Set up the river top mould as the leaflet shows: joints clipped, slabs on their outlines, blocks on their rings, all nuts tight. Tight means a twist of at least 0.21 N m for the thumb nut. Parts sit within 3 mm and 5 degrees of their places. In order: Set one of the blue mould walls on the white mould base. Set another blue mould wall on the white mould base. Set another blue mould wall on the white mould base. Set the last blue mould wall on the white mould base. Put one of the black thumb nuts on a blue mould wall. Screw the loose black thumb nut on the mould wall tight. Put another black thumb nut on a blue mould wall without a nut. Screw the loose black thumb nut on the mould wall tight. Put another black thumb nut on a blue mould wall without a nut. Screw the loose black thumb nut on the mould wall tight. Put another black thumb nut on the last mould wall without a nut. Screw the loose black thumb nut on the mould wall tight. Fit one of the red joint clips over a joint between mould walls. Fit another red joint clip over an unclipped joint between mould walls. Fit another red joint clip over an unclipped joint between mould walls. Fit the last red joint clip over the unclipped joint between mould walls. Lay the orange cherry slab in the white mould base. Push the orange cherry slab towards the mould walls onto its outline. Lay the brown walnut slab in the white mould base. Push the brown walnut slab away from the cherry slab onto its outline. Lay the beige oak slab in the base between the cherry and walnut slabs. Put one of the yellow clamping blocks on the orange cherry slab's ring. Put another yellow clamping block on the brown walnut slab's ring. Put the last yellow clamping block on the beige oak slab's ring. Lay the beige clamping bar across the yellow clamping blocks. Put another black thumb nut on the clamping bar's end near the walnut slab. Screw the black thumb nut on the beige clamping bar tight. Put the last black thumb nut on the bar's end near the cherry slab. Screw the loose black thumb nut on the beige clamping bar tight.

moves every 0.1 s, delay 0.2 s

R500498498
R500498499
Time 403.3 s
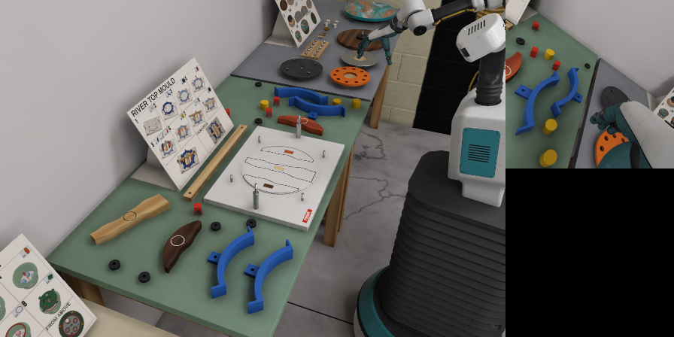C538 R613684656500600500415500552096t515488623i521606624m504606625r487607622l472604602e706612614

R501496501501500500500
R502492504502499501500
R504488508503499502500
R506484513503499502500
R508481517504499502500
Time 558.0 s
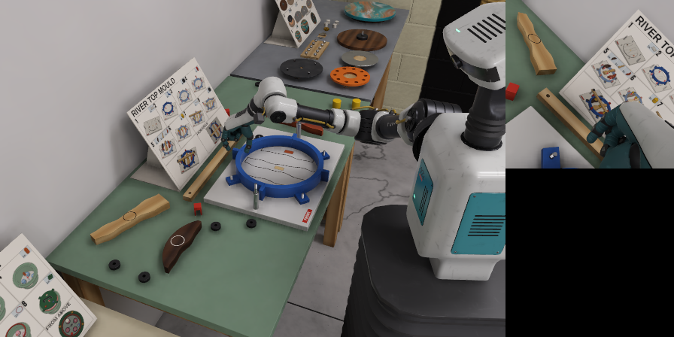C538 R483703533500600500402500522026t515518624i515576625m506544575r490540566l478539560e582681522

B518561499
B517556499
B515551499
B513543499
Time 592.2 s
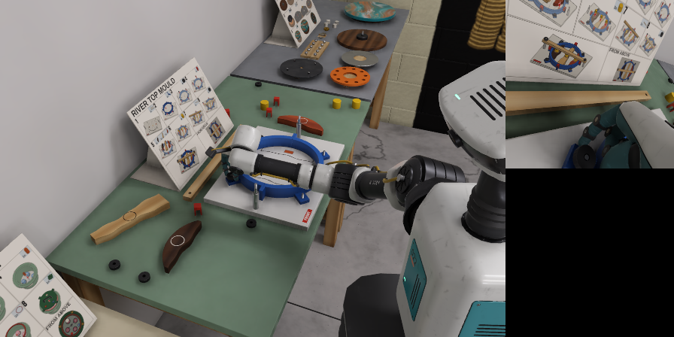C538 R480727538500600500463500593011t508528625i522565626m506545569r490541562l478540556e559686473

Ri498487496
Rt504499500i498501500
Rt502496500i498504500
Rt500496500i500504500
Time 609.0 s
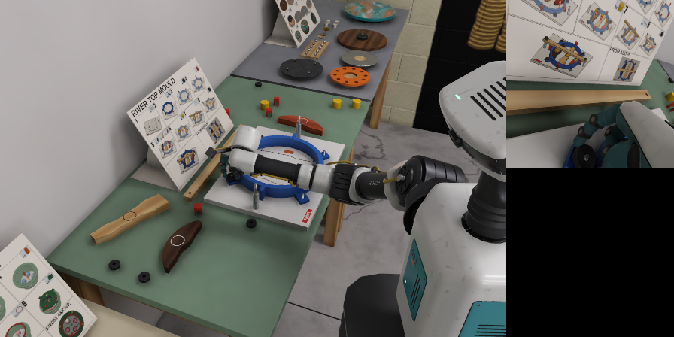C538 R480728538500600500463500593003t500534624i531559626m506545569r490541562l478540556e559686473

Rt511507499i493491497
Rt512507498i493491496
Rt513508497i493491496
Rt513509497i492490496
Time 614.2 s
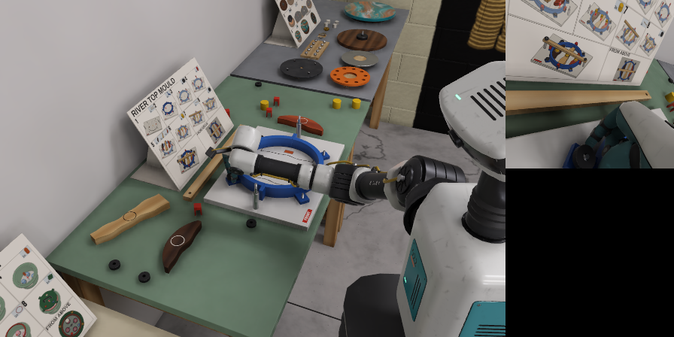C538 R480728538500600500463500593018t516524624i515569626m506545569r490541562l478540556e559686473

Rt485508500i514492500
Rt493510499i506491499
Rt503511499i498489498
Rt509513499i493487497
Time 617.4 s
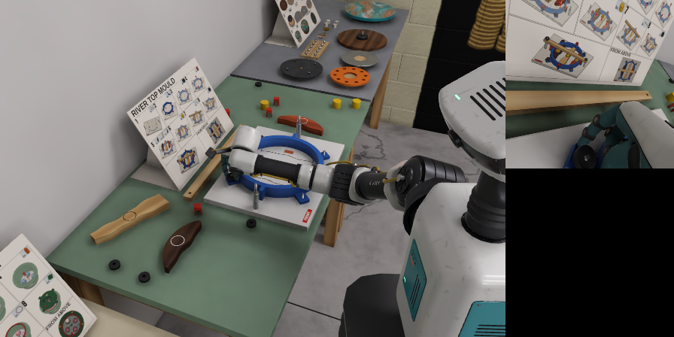C538 R480728538500600500462500593007t503531623i523563625m506545569r490541562l478540556e559686473

Rt515512498i496489497
Rt511509498i498491497
Rt511502500i498498499
Rt511495501i498505500
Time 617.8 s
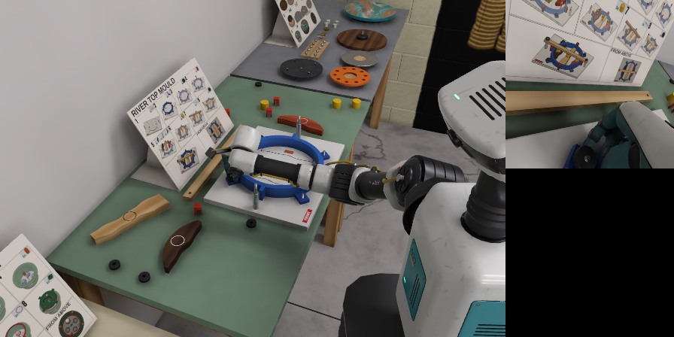C538 R479728538500600500462500593011t506529624i517565626m506545569r490541562l478540556e559686473

Rt509495501
hold
Rt500499500
Ri501501500
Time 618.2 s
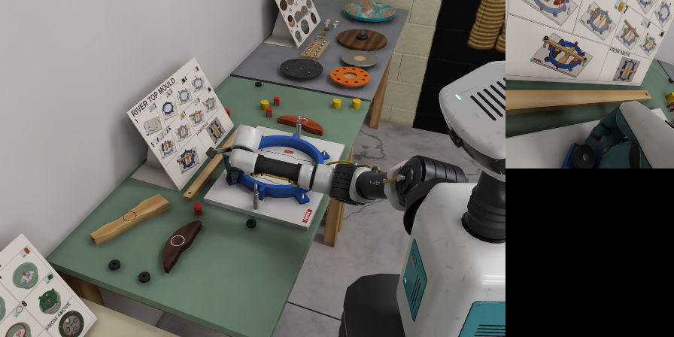C538 R480728538500600500463500593019t516523625i515570626m506545569r490541562l478540556e559686473

Rt501500500i500499500
Rt500499500i499500500m500500502r500500501
Rt499500500i499500500r500500502l500500502
Rm500500502
R501498499500498500500t499499500i500502500m500500502r499500502
R500498499500491500500m500500502l500500501
R501497499500484501500m500500502r500500502
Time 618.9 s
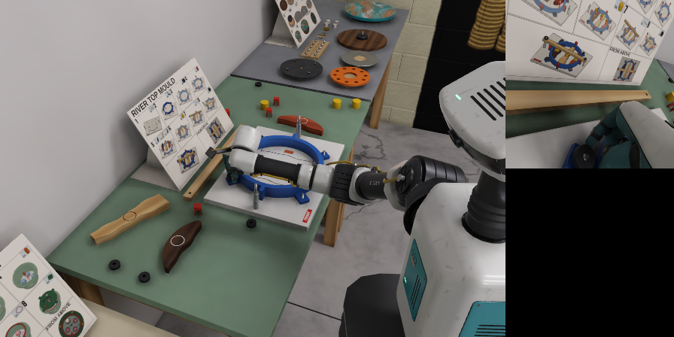C538 R480728538500600500461500592020t515523624i515571626m506544571r490541565l478540558e559686473

R501497499500477501500t500499500r500499501
R501497499500474501500m500500501l501499501
R500497499500477500500m500499501
R501498499500482500500
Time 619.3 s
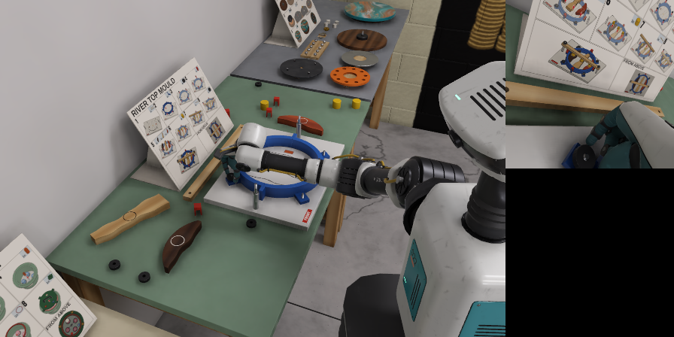C538 R480728538500600500438500579021t515522624i515572626m506544573r490540566l478540559e566682478

hold
R501498499m500500501
hold
hold
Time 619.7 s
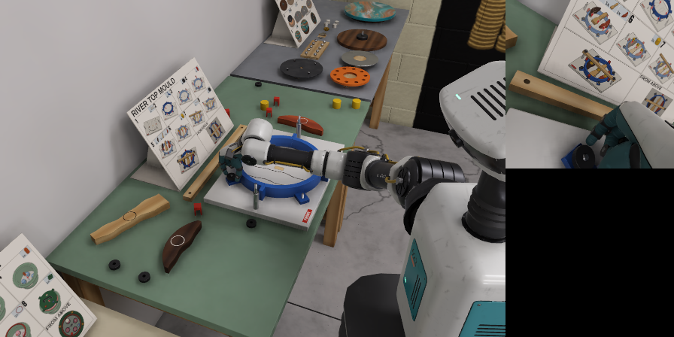C538 R480728538500600500427500568021t515522624i515572626m506543574r490540566l479539559e568679480

Rt500505500i500494500
hold
Rt500505500i500493500
Rt500505500i501493500
Rt500501499i500497499
Rt501513497i502486496m500500498r500500499l500500499
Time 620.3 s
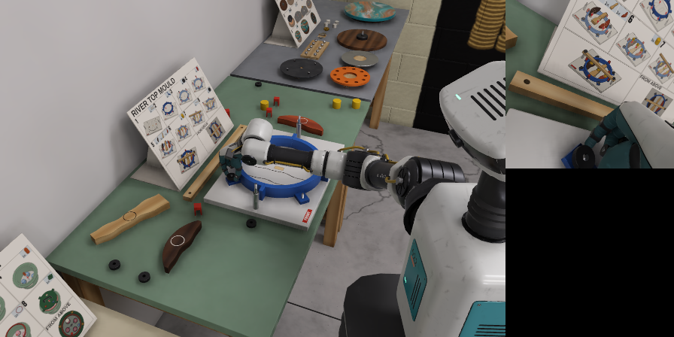C538 R480728538500600500427500568013t515526625i515566626m507543574r490540566l479539559e568679480

Rt502524492i504476491m500500497r500500497l500500497
Rt503531488i505470487m500500497
R501498498500501500500m500500497r500500497l501501497
R500497498500506500500t503531488i504469486m500500497r500500497l501501498
R500498498500511500500t503530488m500500497l501501498
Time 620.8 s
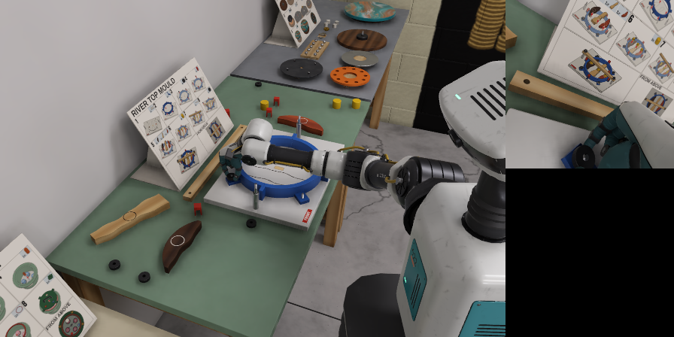C538 R480728539500600500427500568011t516528624i517565626m507544571r490540563l479539556e568680480

R499498498500514500500m500500497r500500497l500500498
R500498498500515500500
R500498498500516500500t506530488m500500497r500501497l500500498
R500498499500516500500
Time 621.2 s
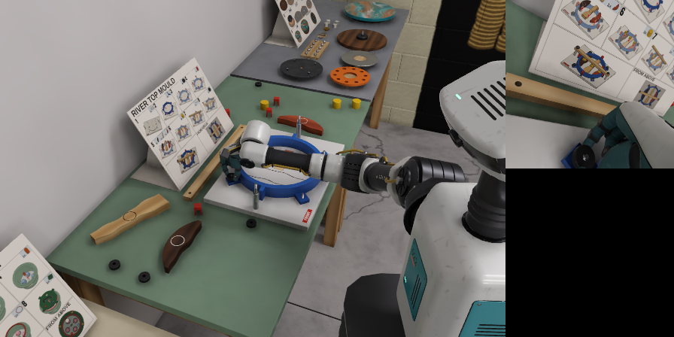C538 R480728538500600500440500580010t512529624i518564626m507544567r490540560l479540554e565682477

R500498498500516500500t509530488m500500497r500501498l500501498
R500498498500516500500
R500498498501516499500t513530488m500501498r500501499l500501499
R500497499500516499500
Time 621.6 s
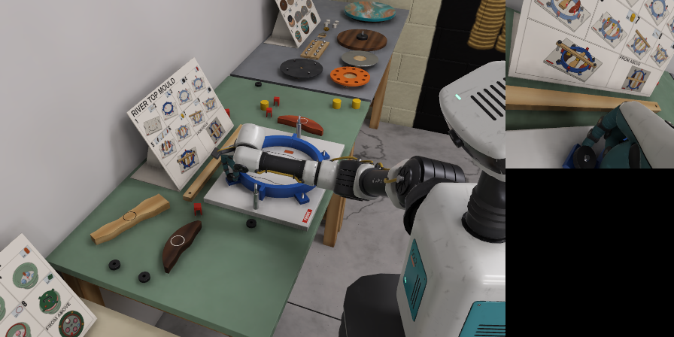C538 R479728538499600500455500590010t509529623i518564626m507544564r490541557l478541552e561685474

R500497498500516499500t516531488r500501499
R501497498500515500500t518531488r500501499
R501497498501512500500
R501498499500496500500t521531487r499501499
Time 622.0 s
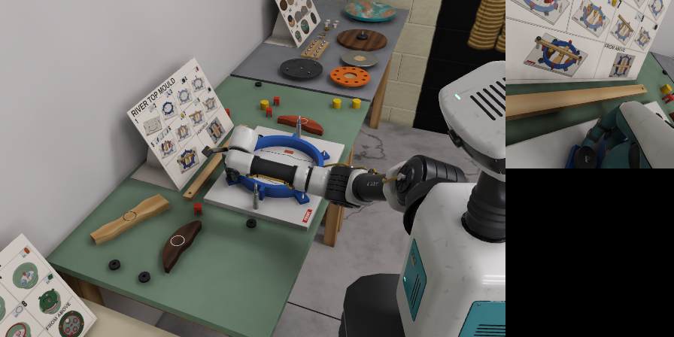C538 R479728538500600500477500597010t506529623i519563625m507545563r490542556l478542551e554687470

hold
Rt522532487i502471487
hold
hold
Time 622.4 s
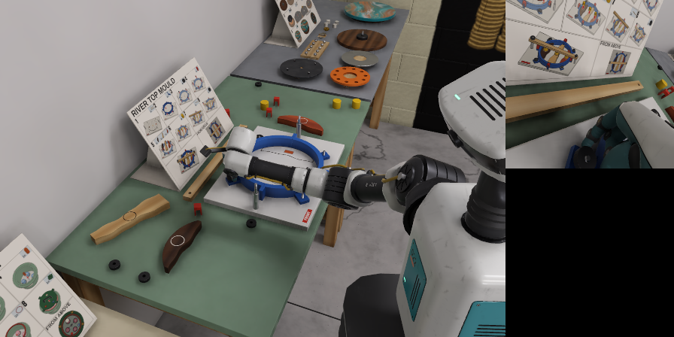C538 R479728538500600500473500596010t508529624i519563625m507545563r490543556l478542551e555687471

R501497498t513521494i503482494
Rt502504499i502497499
R501496498t499499500i501501500
R501494498t500496500i501503500
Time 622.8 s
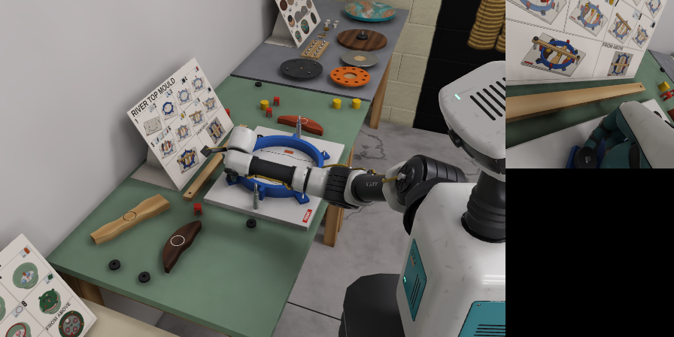C538 R479728538500600500473500596011t509528624i516564626m507545563r490543556l478542551e556687471

R501487499t502491500i501507500m500500502r500499501l500499501
R501478499t505492500i500508499m500499506r501497503
R501472499t505496500i498505499r500498506l501498505
R501471499t504500500i498501500m500500506l501499504
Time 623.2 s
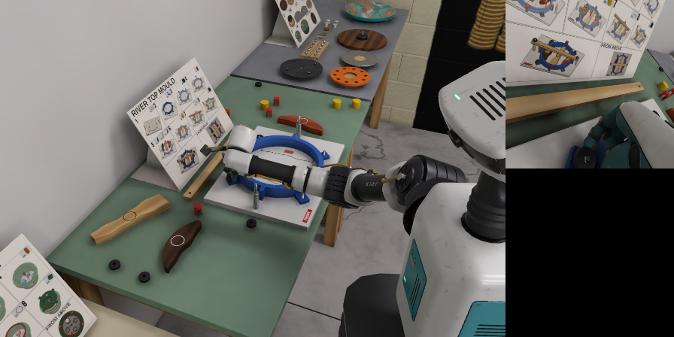C538 R479725538500600500474500596020t509522624i518570626m507545564r490542556l478541551e556686472

R501480499500500499500t502502500m500500506r500500503l501498504
R501489499r500500502l501499503
Rr500500502
R501498499t501501501r500500502
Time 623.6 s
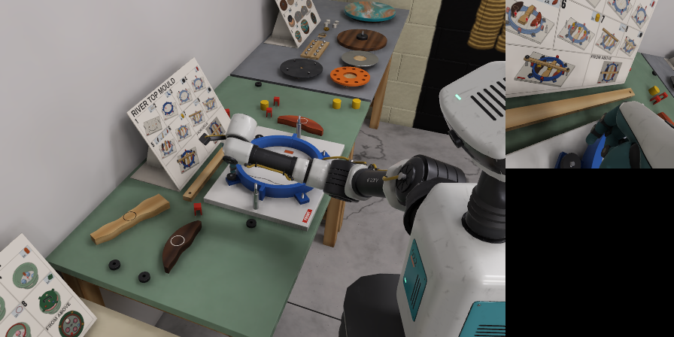C538 R479716538500600500474500597023t514520624i516573625m507544572r490540562l479539556e556683474

Rr500500502l500500501
Rt501500500r500500502l500500501
R500498497500499500500t500497500i499503500r500500502
R494498487500493500500l500501501
R487498475500485500500t500497500
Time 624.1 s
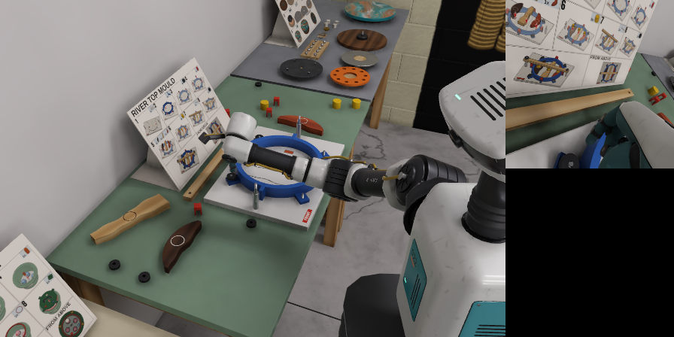C538 R479716538501600500474500596022t515521624i515573625m507544574r490540565l479538559e556683474

R479498461500476501500
R474498453500471501500
R472498448500469501500
R471498448500468500500
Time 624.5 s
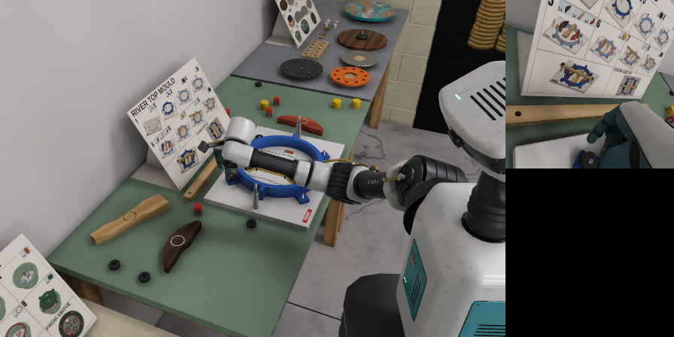C538 R472716525500600500448500585026t515518624i515576625m507544574r490540566l479539559e558686473

R471498448500467500500
R471498449499468500500
R471498448499468501500
R471497447499468501500
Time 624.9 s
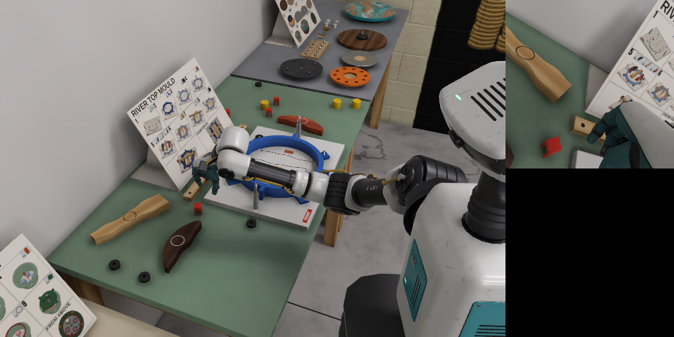C538 R460717505501600501417500555027t515518624i515576625m507544574r490540566l479539559e554691467

R471497447500467501500
R471498448500467500500
R472498449500468500500
R471498448499468501500
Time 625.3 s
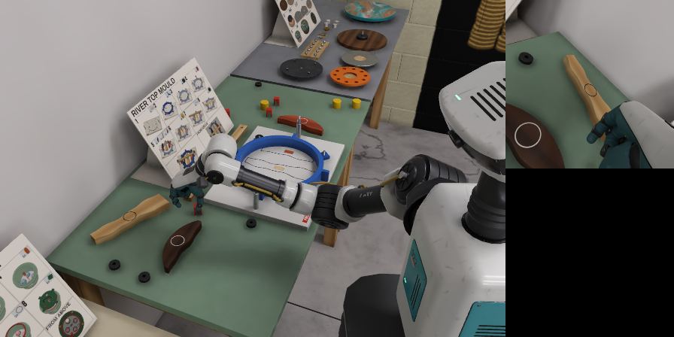C538 R449716485500600501401500514027t515518624i515576625m507544574r490540566l479539559e544693458

R472498448499468501500
R471498447500467501500
R472498448500468500500
R472499449500468500500
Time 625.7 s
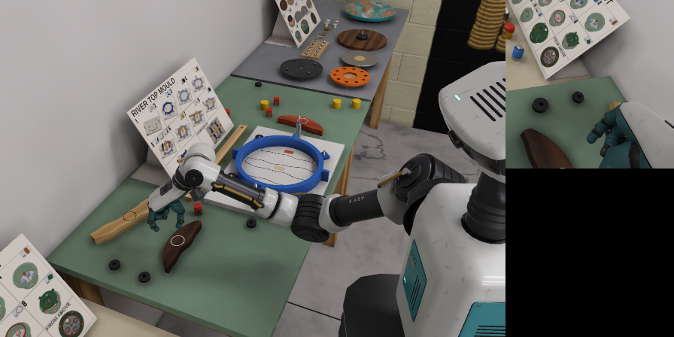C538 R437717465500600500404500471027t515518624i515576625m507544574r490540566l479539559e530691447

R476509454500472501500
R480520461500476501500
R489527475500485500500
R495524489500493501500
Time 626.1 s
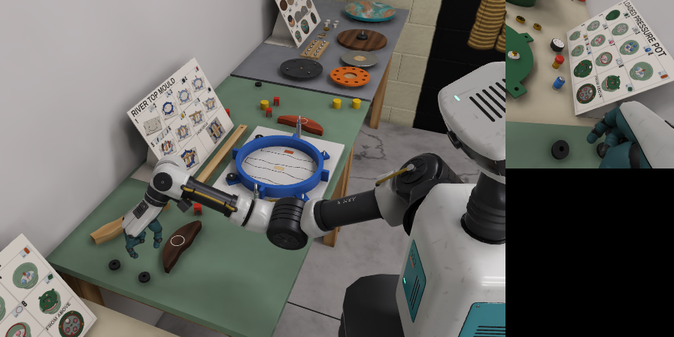C538 R427721447500600500423500436027t515518624i515576625m507544574r490540566l479539559e517683436

R500516497
hold
hold
hold
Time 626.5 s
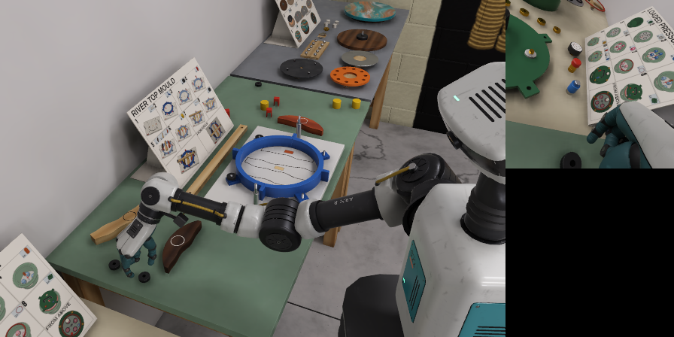C538 R425728445500600499427499432027t515518624i515576625m507544574r490540566l479539559e515682434

hold
R502501499
R502503499501500500500
R502504499
R502503499
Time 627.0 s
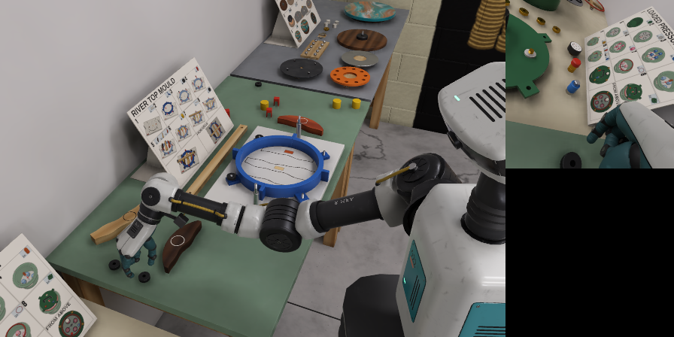C538 R425729444500600500427500432027t515518624i515576625m507544574r490540566l479539559e515682434

R502504500
R502504500
R501503500
R501503499
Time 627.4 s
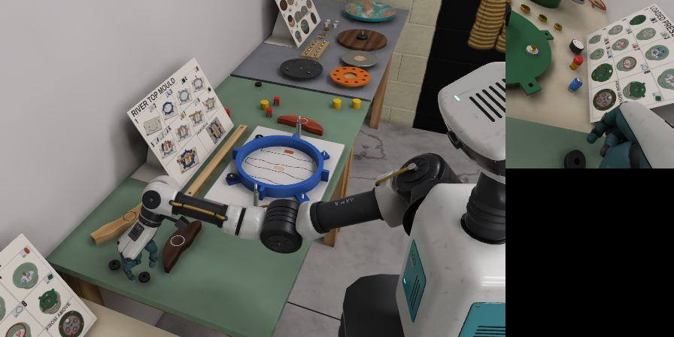C538 R425731445500600500427500432027t515518624i515576625m507544574r490540566l479539559e515682434

R501504499
R501504498
R501504498
R501503499
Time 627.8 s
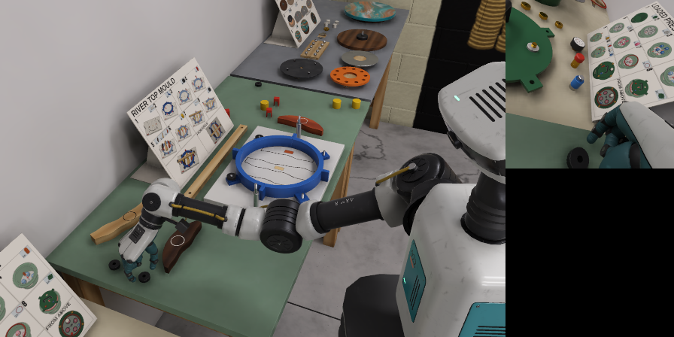C538 R425733445500600500427500432027t515518624i515576625m507544574r490540566l479539559e515682434

R502504499
R502503499
R502502499
R501499499
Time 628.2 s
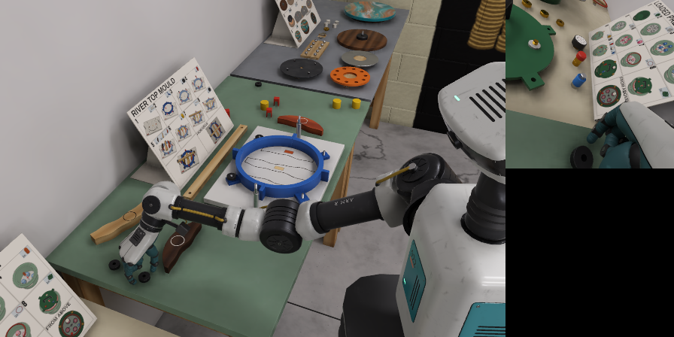C538 R426736445500600500427500432027t515518624i515576625m507544574r490540566l479539559e515682433

hold
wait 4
R502498499
hold
hold
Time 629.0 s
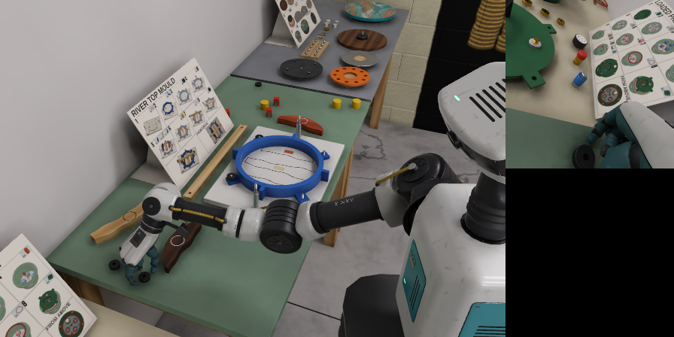C538 R425736445500600500427500432027t515518624i515576625m507544574r490540566l479539559e515682433

hold
Rt500506500i500495500
hold
Rt500506500i500494500
Rt500505500i500494500
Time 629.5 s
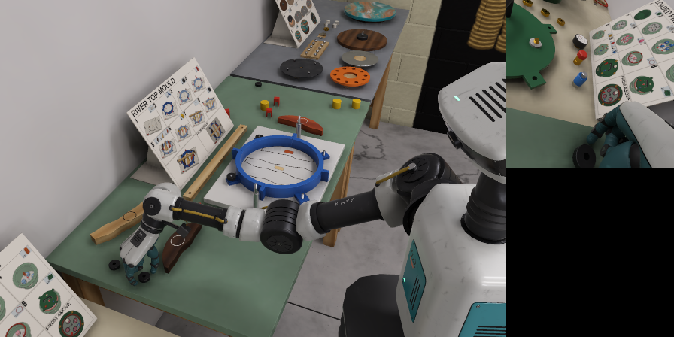C538 R426736445500600500427500432020t515523624i515572625m507544574r490540566l479539559e515683433

Rt500504500i500494500
Rt500504500i500494500
Rt500505500i500496500
Rt500505499i501494499
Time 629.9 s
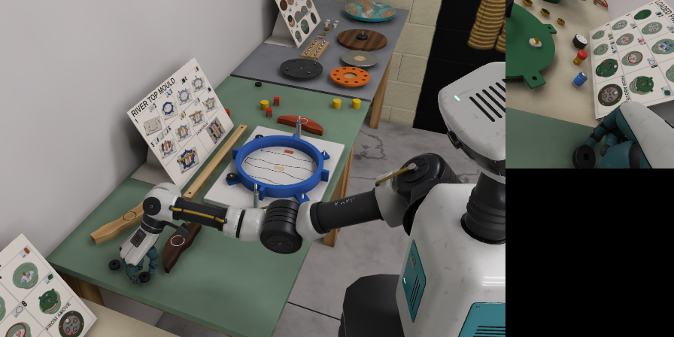C538 R426736445500600500427500432014t515526625i515567626m507544574r490540566l479539559e515683433

Rt501510497i502489497m500500497r500500497l500500498
Rt501514496i502485495l501500497
R502496499m500500497r500500497
R502486499t501516496i502485496m500500497r500500497l501501497
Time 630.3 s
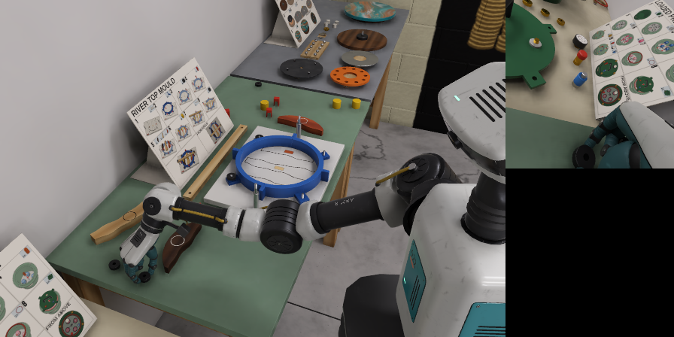C538 R426736445500600500427500432012t515527624i515565626m507544572r490540564l479539558e515683433

R501473499m500500497r500500497
R501458499m500500497r500500497l500500498
R501449499m500500497r500500497l500500498
R503444500
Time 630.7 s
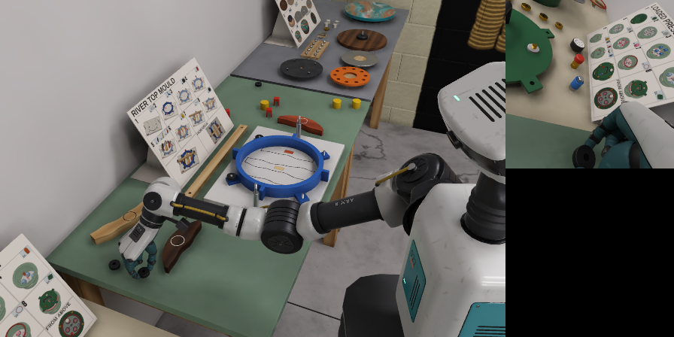C538 R426725445499600500427500432012t515528624i515565626m507544568r490540560l479540554e516683434

R506444502m500500497r500501497l500501498
R518452508
R530462516m500500497l500501498
R542479523
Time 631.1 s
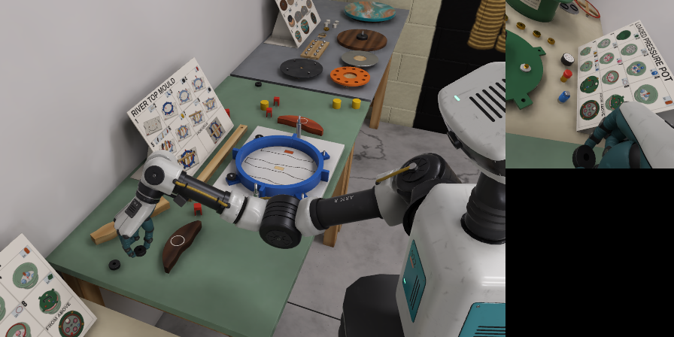C538 R430705447499600501427500432012t515528624i515565626m507544564r490541557l479541552e515681438

R547490527m500501499r500501499l500501499
R551498528499500499500
R550499527
R548499526r499502499
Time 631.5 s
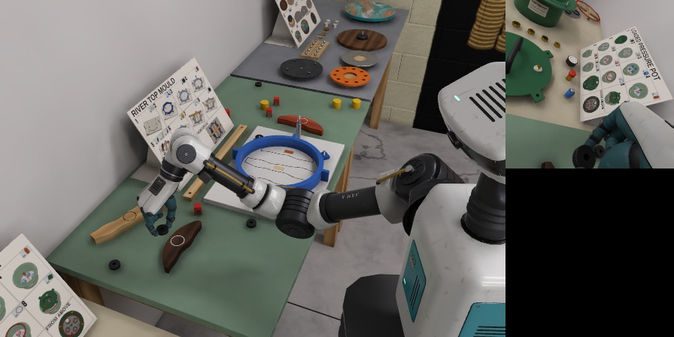C538 R445701456499600501427500432012t515528624i515565626m507545563r490541556l478542551e530687452

R546499525
R538499520
R529499514
R516499507
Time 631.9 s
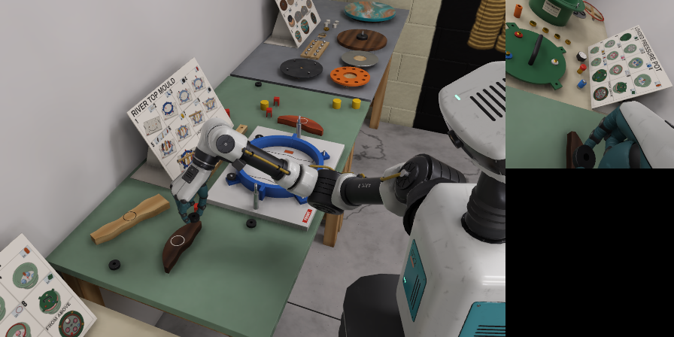C538 R464701466500600501427500432012t515528624i515565626m507545563r490543556l478542551e550684471

R507499502
hold
hold
hold
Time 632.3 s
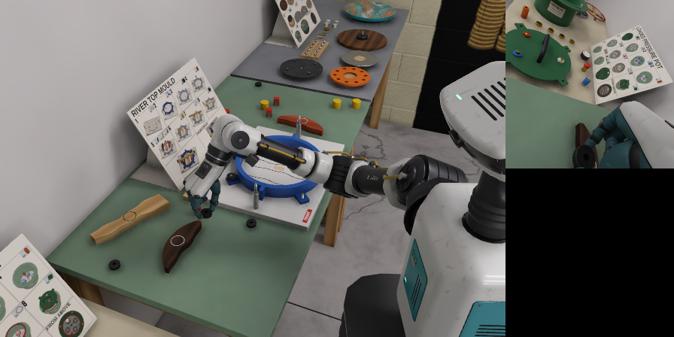C538 R467702468500600500427500432012t515528624i515565626m507545563r490543556l478542551e556681476

hold
B500500499
B496496492
B489491478
B481485461
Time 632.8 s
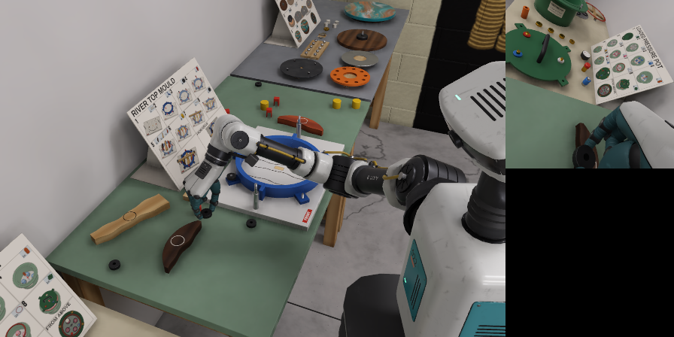C538 R467702468500600500427500432012t515528624i515565626m507545563r490543556l478542551e558681476

B474480448
R505497501 B470476440
B468475436
B469476437
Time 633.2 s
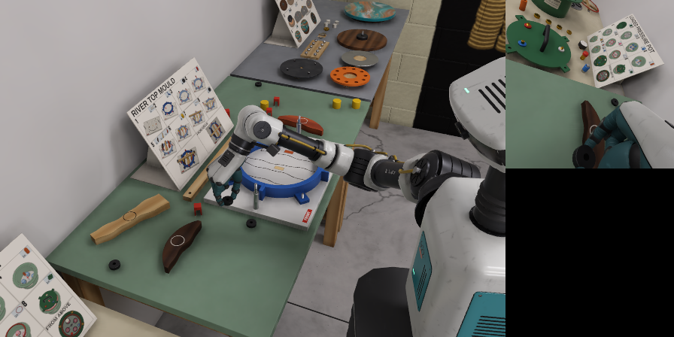C538 R489702487500600500419500441012t515528624i515565626m507545563r490543556l478542551e585680486

B471478442
B476481452
B484487467
B492493483
